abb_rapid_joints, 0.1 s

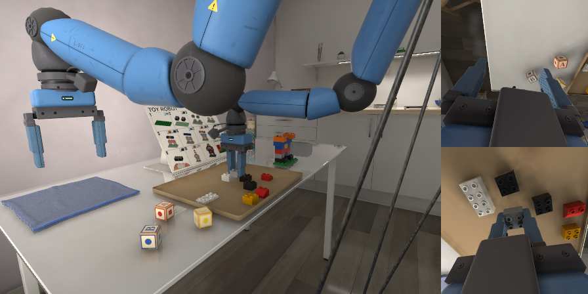R joints -18 12 82 0 -94 107, 489 -80 53, 0 0 -100, -100 -3 0, 30. L joints 20 19 96 0 -115 -20, 509 373 182, 0 0 -100, 0 -100 0, 94. Torso joints 714. Base. Camera -17 484 276, 70 -69 -19, -70 -71 -3
T_ROB_R: MoveAbsJ [-18.4,11.8,82.3,-0.1,-93.9,106.6], vmax, fine, tool0;
T_ROB_R: g_MoveTo 30.3;
T_ROB_L: MoveAbsJ [20.1,18.9,95.8,0.0,-114.7,-20.1], vmax, fine, tool0;
T_ROB_L: g_MoveTo 94.0;
Set_torso [714.4];
Set_base [0.0,0.0,0.0];

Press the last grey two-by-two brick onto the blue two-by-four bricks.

T_ROB_R: MoveAbsJ [-13.4,11.2,87.9,-0.1,-98.9,101.1], vmax, fine, tool0;
T_ROB_R: g_MoveTo 1.3;
